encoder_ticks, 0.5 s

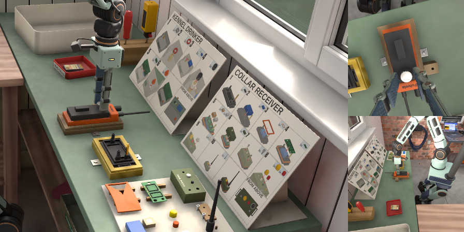R joints 22 32 52 121 -36 45 -149, 408 148 901, 0 0 -100, -38 93 0, 34. Torso joints 341. Base. Camera 415 -1330 1697, 12 87 -49, 99 -7 13
2294,2407,2635,3420,1642,2555,348,34,341,0,0,2048

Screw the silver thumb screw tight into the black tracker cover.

2296,2408,2640,3420,1638,2556,329,15,341,0,0,2048
